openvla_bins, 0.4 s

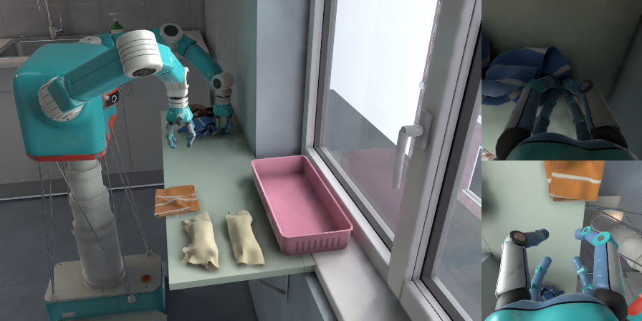R -195 -62 1439, 0 89 46, -80 -28 53, 55, tips 0 -34 123, 34 0 124, 0 34 123, -34 0 123. L -71 -125 1849, 0 89 46, 57 -38 73, 9, tips 0 11 124, 13 0 124, 0 -11 125, -10 0 125. Base. Camera 768, -1 -88 -47

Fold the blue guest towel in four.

128 128 128 128 128 128 111 128 128 128 128 128 128 128 128 128 128 128 128 128 128 128 128 128 128 0 128 126 126 125 128 126 128 135 126 134 128 125 128 128 128
